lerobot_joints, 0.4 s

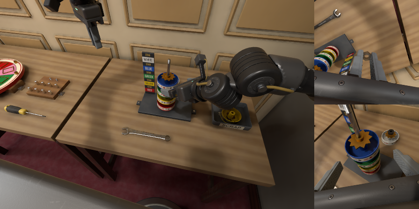R joints 88 18 -85 120 -58 -44 -46, 535 52 190, 59 57 -57, 69 -72 0, 109. L joints 140 30 -136 90 -75 42 101, 538 344 317, 0 0 -100, 59 80 0, 16. Torso joints 696. Base. Head 15 50. Camera 124 20 568, 62 16 -77, 26 -97 0
{"right_j1.pos": 88.5, "right_j2.pos": 17.5, "right_j3.pos": -85.4, "right_j4.pos": 119.8, "right_j5.pos": -57.9, "right_j6.pos": -43.5, "right_j7.pos": -46.4, "right_grip.pos": 99, "left_j1.pos": 140.4, "left_j2.pos": 30.1, "left_j3.pos": -136.4, "left_j4.pos": 90.1, "left_j5.pos": -75.1, "left_j6.pos": 41.7, "left_j7.pos": 101.2, "left_grip.pos": 15, "t1.pos": 696.4, "forward.pos": 0.0, "left.pos": 0.0, "turn_left.pos": 0.0, "pan.pos": 14.9, "tilt.pos": 50.2}

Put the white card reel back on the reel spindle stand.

{"right_j1.pos": 80.3, "right_j2.pos": 32.3, "right_j3.pos": -82.9, "right_j4.pos": 121.0, "right_j5.pos": -46.2, "right_j6.pos": -37.3, "right_j7.pos": -68.2, "right_grip.pos": 99, "left_j1.pos": 140.5, "left_j2.pos": 30.2, "left_j3.pos": -136.4, "left_j4.pos": 90.3, "left_j5.pos": -75.1, "left_j6.pos": 41.7, "left_j7.pos": 101.2, "left_grip.pos": 0, "t1.pos": 696.4, "forward.pos": 0.0, "left.pos": 0.0, "turn_left.pos": 0.0, "pan.pos": 14.9, "tilt.pos": 50.2}
